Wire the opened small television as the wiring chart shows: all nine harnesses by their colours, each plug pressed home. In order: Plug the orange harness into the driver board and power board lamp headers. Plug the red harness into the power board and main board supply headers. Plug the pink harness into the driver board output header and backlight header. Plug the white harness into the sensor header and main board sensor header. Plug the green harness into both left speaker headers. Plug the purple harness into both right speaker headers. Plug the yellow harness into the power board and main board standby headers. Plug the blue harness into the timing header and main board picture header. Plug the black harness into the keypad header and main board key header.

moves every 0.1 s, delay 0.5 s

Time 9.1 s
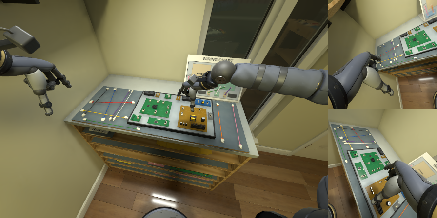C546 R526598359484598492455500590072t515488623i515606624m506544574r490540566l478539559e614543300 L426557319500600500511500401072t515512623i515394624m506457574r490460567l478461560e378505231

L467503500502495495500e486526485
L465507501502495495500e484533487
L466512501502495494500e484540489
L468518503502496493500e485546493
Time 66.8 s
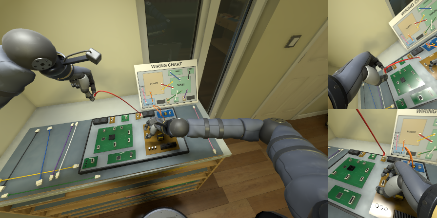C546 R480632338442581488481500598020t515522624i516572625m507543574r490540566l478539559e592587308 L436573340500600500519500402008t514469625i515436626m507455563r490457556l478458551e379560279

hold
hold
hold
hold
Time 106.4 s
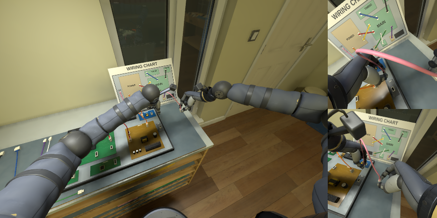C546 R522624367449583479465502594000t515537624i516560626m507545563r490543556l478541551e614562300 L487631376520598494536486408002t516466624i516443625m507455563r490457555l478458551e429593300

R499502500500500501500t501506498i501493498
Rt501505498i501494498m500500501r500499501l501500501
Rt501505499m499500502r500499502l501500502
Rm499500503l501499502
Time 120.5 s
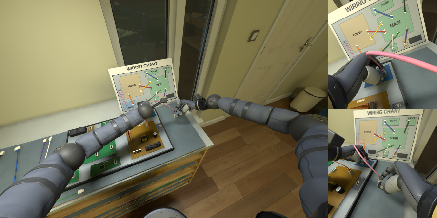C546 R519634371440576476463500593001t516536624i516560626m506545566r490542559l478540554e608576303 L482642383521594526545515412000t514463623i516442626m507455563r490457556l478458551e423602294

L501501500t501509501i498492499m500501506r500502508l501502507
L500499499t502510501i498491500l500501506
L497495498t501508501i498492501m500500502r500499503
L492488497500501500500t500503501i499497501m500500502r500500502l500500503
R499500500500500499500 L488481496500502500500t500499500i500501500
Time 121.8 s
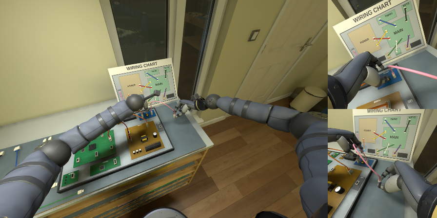C546 R518634369443579476464502593001t515536625i516560626m506545566r490542559l478540554e608572304 L474624380524595520534511407013t515473625i515433625m506456573r490460566l478461561e410593293

R487501491499502494500 L469507490497518497500
R480502487500501495500e488492509 L473522491497518497500
R473503484e485497510 L481536492497518497500
R469503483500500498500 L487542494498517498500
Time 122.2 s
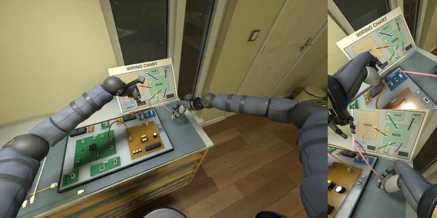C546 R515634367454586477467508594001t515536625i516560626m506545566r490542559l478540554e604564308 L463608377531595507505506400013t515473625i515434625m506456574r490460566l478461560e399584291

R473503484 L491542495498516498500
R480502489 L494536496498514499500
R490501494 L496526497499510499500
R496500497 L498515498500506500500
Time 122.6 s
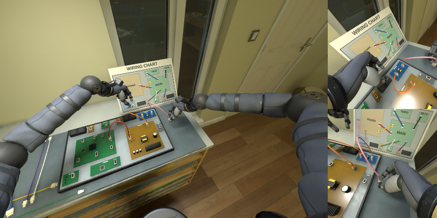C546 R507635362458588477469509594001t515536625i516560626m506545566r490542559l478540554e600562312 L454617373535594495481502402013t515473625i515434625m506456574r490460566l478461560e391586284

L499507499
hold
L500500500500500500500
L500500500
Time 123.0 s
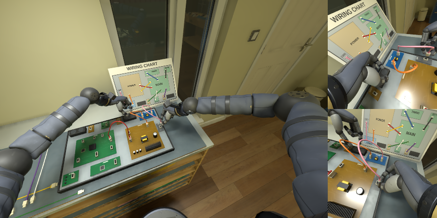C546 R498636357459588477469510595001t515536625i516560626m506545566r490542559l478540554e595564314 L450633371535593485461500408013t515473625i515434625m506456574r490460566l478461560e394591282

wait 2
R500504499500500496500
R500508499500500492500t500507498
R498506499500499494500i501493498l500500499
R498503500500499497500
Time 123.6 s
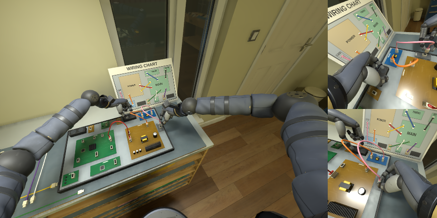C546 R498636357459588477469510594001t515536625i516560626m506545566r490542559l478540554e595564314 L450634371534593485460500408013t515473625i515434625m506456574r490460566l478461560e394592282

R498502501
R497502501500499500500r500500499
R497502502501497503500t501509497i502492497m500500499 L500500500
R498502501502497505500t501510497i502490497m500500498r499500498l500501499
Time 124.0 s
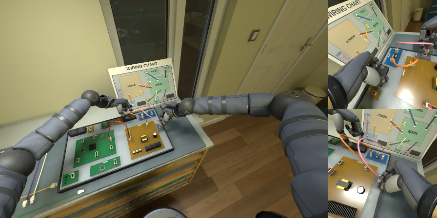C546 R498638357466591477469512594001t515536625i516560626m506545566r490542559l478540554e592564315 L450634371534593485460500408013t515473625i515434625m506456574r490460566l478461560e394592282

R500502500503501507500t501512496i501490497r499501498
R503502499504504509500t501514495i501489496m500500498l500501498
R505503499504503511500t501515495i502488496r500501499
R506503499504501510500t501514496r500500499e516514488
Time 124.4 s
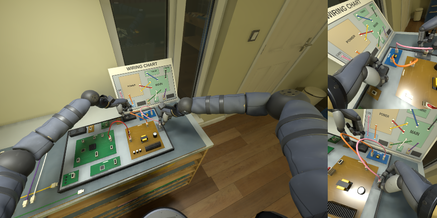C546 R497639358465591477466511593001t515536625i516559625m506545566r490542559l478540553e591564316 L450634371534593485460500408013t515473625i515434625m506456574r490460566l478461560e394592282

R505503499504500506500e512508491
R504503499504499500500e506505495
R502502498503501493500e499502500
R499502498503503487500
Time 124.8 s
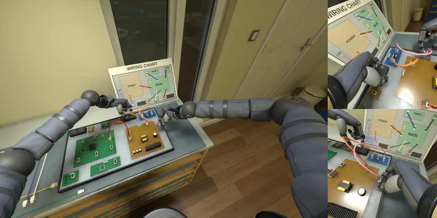C546 R497639357454587482468502595001t515536624i516559625m506545564r490543557l478542551e597570312 L450634371534593485460500408013t515473625i515434625m506456574r490460566l478461560e394592283

R496502499502502484500
R495502500501499483500
R497503501500498489500
R500503501500499495500
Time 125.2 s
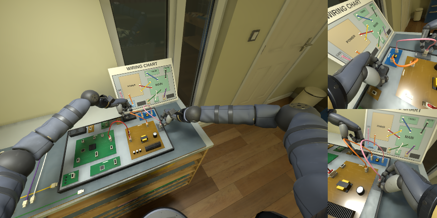C546 R499639357453588487468497595000t516537625i516560626m506545563r490543556l478542551e599572310 L450634371534593485460500408013t515473625i515434625m506456574r490460566l478461560e394592282

hold
R502504500
hold
hold
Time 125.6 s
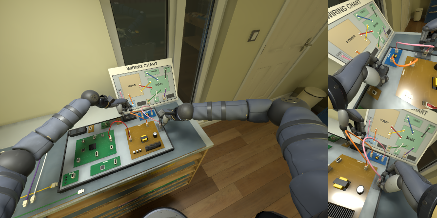C546 R498639357472595489468501595000t516537625i517559626m506545563r490543556l478542551e593568315 L450634371534593485460500408013t515473625i515434625m506456574r490460566l478461560e394592283

hold
hold
hold
hold
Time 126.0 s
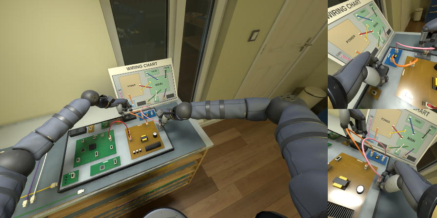C546 R498639357473596490467501595000t516537625i517559626m506545563r490543556l478542551e592568315 L450634371534593485460500408013t515473625i515434625m506456574r490460566l478461560e394592283

hold
hold
R502504501499498499500t500516494i502484494
R503504501499496499500t501525489i503476489
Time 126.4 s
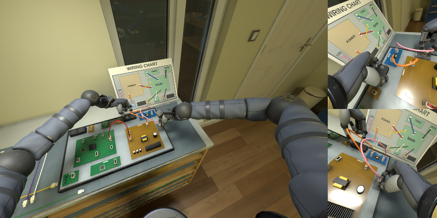C546 R498639357473596490467501595000t516537625i517559626m506545563r490543556l478542551e592568315 L450634371534593485460500408013t515473625i515434625m506456574r490460566l478461560e394592283

R503506500503502501500t502528487i505473487
R502506499507508502500i503473487
R502507499503505501500e503508497
R502508501498499499500e498496502
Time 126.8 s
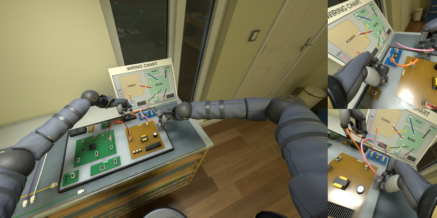C546 R498639357473596489466501594000t516537625i517559626m506545563r490543556l478542551e592567315 L450634371534593485460500408013t515473625i515434625m506456574r490460566l478461560e394592283

R501507502497497499500
hold
hold
hold
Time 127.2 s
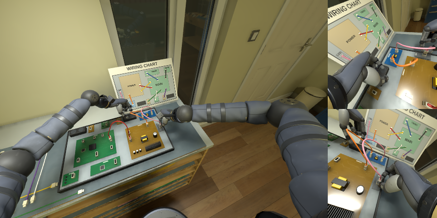C546 R498639357471595495470496595000t515538624i516559625m506545563r490543556l478542551e593570314 L450634371534593485460500408013t515473625i515434625m506456574r490460566l478461560e394592283

hold
hold
hold
hold
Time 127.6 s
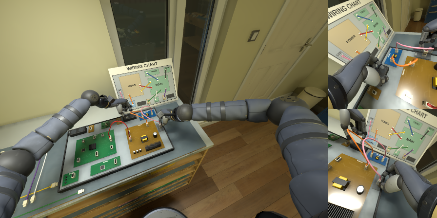C546 R498639357471595492468498595000t515538624i516559625m506545563r490543556l478542551e593568315 L450634371534593485460500408013t515473625i515434625m506456574r490460566l478461560e394592283

R502507500500501499500t504534483i506467483
R502508499504501501500t504535481i507466481
R502509499507500502500i507465481
R503509500501500500500
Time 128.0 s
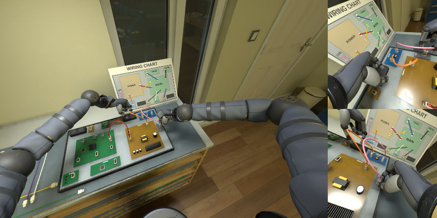C546 R498639357471595492468498595000t515538624i516559625m506545563r490543556l478542551e593568315 L450634371534593485460500408013t515473625i515434625m506456574r490460566l478461560e394592283

R503510502494500497500
R502510502498500498500
R502510500505501501500
R503511500503501500500
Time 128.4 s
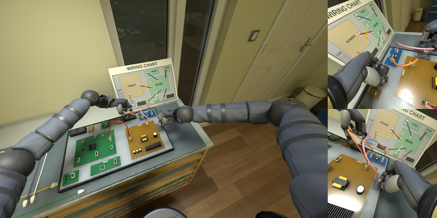C546 R498639357469595499468491594000t516539624i516559625m506545563r490543556l478542551e595571313 L450634371534593485460500408013t515473625i515434625m506456574r490460566l478461560e394592283

R503511501497500498500
R502511502
hold
hold
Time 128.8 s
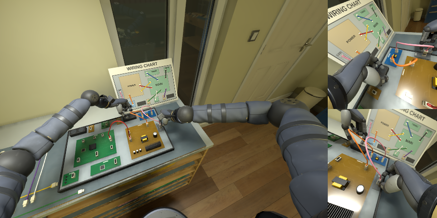C546 R498639357469595499468491594000t516538624i516559625m506545563r490543556l478542551e595572313 L450634371534593485460500408013t515473625i515434625m506456574r490460566l478461560e394592283

R503511501499501499500
hold
hold
hold
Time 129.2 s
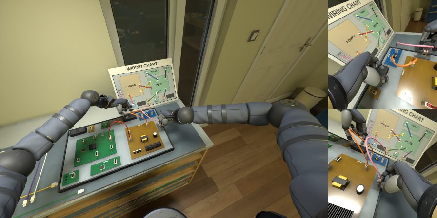C545 R498639357469595497467493594000t516538623i516559625m506545563r490543556l478542551e594571314 L450634371534593485460500408013t515473625i515434625m506456574r490460566l478461560e394592283

hold
R503511501498501498500
R504512501
R504513500502500500500
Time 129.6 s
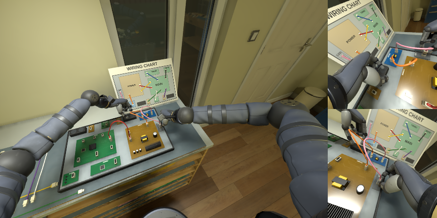C545 R498639357469595497468492594000t516538623i516559625m506545563r490543556l478542551e594571314 L450634371534593485460500408013t515473625i515434625m506456574r490460566l478461560e394592283

R504514499506500502500e505513494
R503514501500501500500e499505499
R503514502494501497500
R500509502498500499500
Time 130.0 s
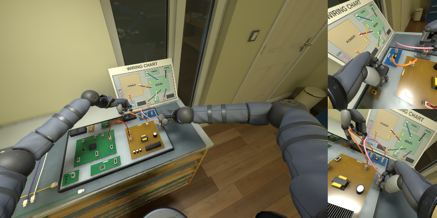C545 R498639357470595497468492594000t516538623i516559625m506545563r490543556l478542551e594571314 L450634371534593485460500408013t515473625i515434625m506456574r490460566l478461560e394592283

R500508499505500501500t504534482i508463479
R501508499503500500500
R500508500498500498500
R500508501496500498500
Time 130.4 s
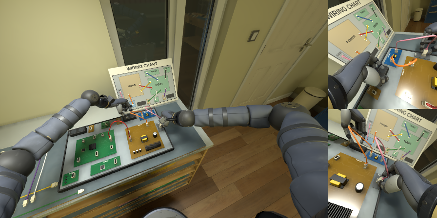C546 R499642357469595498468491594000t516539623i516560626m506545563r490543556l478542551e595572313 L450634371534593485460500408013t515473625i515434625m506456574r490460566l478461560e394592283

hold
hold
hold
R500500500498501499500t504531484i507466482m500501499
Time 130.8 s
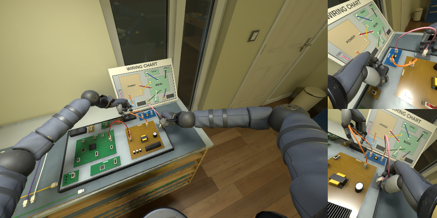C546 R499642357468595501468488594000t516539623i516560626m506545563r490543556l478542551e595573312 L450634371534593485460500408013t515473625i515434625m506456574r490460566l478461560e394592283

R500493501495501500500t502525489i505472487
R499489502489501500500t502521492i505475490
R500486502485501501500t501517494i503480492r500501499e493472509
R499487501486500502500t501513496i503485495
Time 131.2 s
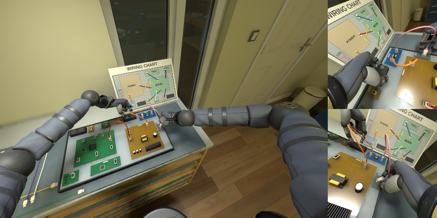C546 R499642357469595499468490594000t516539623i516560626m506545563r490543556l478542551e595573313 L450634371534593485460500408013t515473625i515434625m506456574r490460566l478461560e394592283

R499491501490500501500
R499496501494500500500t501511496i502488496
R500499501t500507498i500493498m500500501
Rm500499502r500499501l501500501
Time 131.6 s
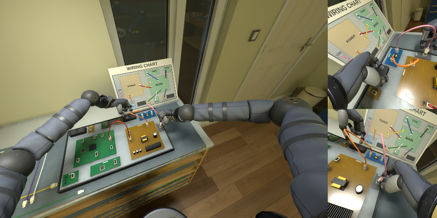C546 R499638357468594486469504595000t515537624i515559626m506546562r490543556l478542551e594565314 L450634371534593485460500408013t515473625i515434625m506456574r490460566l478461560e394592282

Ri501493498m500499503r500499502
Rt501507498r500499502l501499502
Rm500500502
R500500499500500499500r500499501
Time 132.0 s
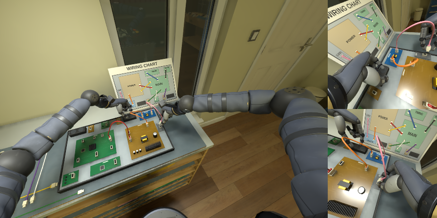C546 R498635357467591477469513594001t515537624i516560626m506546562r490544556l478542551e592561315 L450634371534593485460500408013t515473625i515434625m506456574r490460566l478461560e394591282

R499501499502499494500
R497502499505497489500
R496503499507496487500
R496503498507497487500
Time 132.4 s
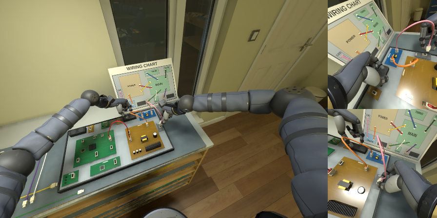C546 R498635357467592477469513594001t515536625i516560626m506544565r490542558l479541553e592561316 L450634371534593485460500408013t515473625i515434625m506456574r490460566l478461560e394592282

R497502498506497486500
R498502499506497486500e478490508
R497503499506497486500
R497504498506497487500
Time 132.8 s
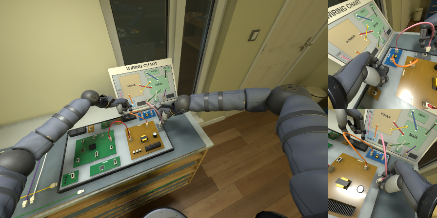C546 R498636357480596481467511594001t515536625i516560626m506544566r490542559l479541553e588559318 L450634371534593485460500408013t515473625i515434625m506456574r490460566l478461560e394592282

R498504499504497490500
R499504499502498494500
R500504499501499497500
R499504500501500499500
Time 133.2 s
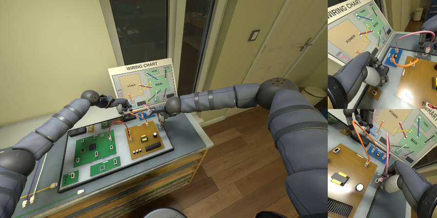C546 R497638356504600491465510593001t515536625i516560626m506544566r490542559l479541553e579556321 L450634371534593485460500408013t515473625i515434625m506456574r490460566l478461560e394591282

hold
R497501501500499500500
R496501501500498502500
R497501501501497503500
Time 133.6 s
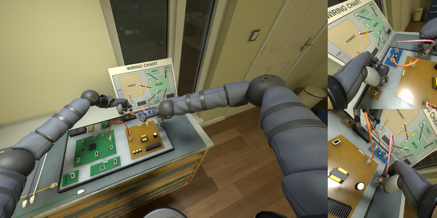C546 R497639356512599494464510593001t515536625i516560626m506544566r490542559l479541553e574556322 L450634371534593485460500408013t515473625i515434625m506456574r490460566l478461560e394591282

R499501501502499506500t501508498
R500501500504501509500t501510497i501491497r500501499
R502501499504503510500t502511497i502490497m500500499l500501499
R504501499504505511500t503513496i502490497m500500498r500501498
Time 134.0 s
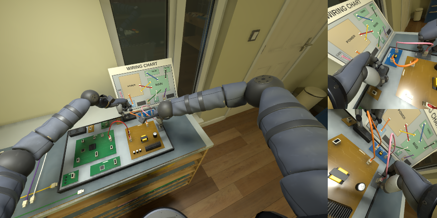C546 R496640357511599495462509592001t515536625i516560626m506544566r490542559l479541553e573556322 L450634371534593485460500408013t515473625i515434625m506456574r490460566l478461560e394591282

R505502499504501510500t503514495i502488496l500501499e520509493
R505502498503496509500t503515495i502487496m500501498e519505493
R505502498501499505500t502514495l500500499
R503502498500504501500i502486495r500500499
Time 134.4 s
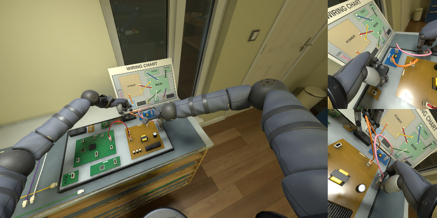C546 R496640357500600500463500593001t515536625i516559626m506544566r490542558l478541553e579560321 L450634371534593485460500408013t515473625i515434625m506456574r490460566l478461560e394592283

R499502500498502496500
R496502501497499494500
R497502501498498495500
hold
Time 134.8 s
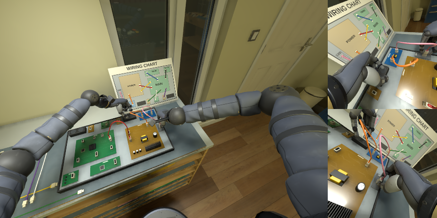C546 R498640356488599504464492593000t516538624i516560626m506545563r490543557l478542551e586562318 L450634371534593485460500408013t515473625i515434625m506456574r490460566l478461560e394591282

hold
hold
hold
hold
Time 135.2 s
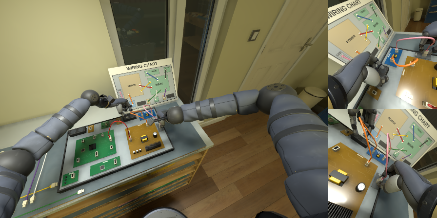C546 R497640357494600502463496593000t515537624i516560626m506545563r490543556l478542551e583561320 L450634371534593485460500408013t515473625i515434625m506456574r490460566l478461560e394591283

R500502500499497500500t502517494i503483494
R500503500499496500500t503525489i504475489l501500501
R501504499503502501500t504528488i505472487
R501505498507508502500
R500506498504504501500
